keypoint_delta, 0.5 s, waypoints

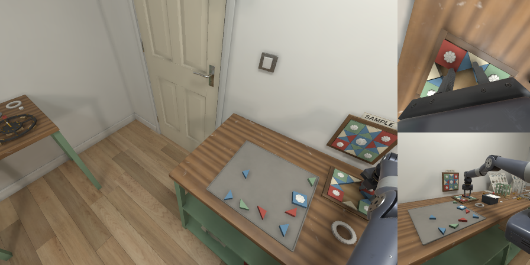R 746 737 374, 21 98 2, 11 0 -99, 45. Base. Camera 771, 0 70 72, 100 0 0

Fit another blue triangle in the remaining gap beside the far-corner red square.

R483477503499500502503500502 B500500500
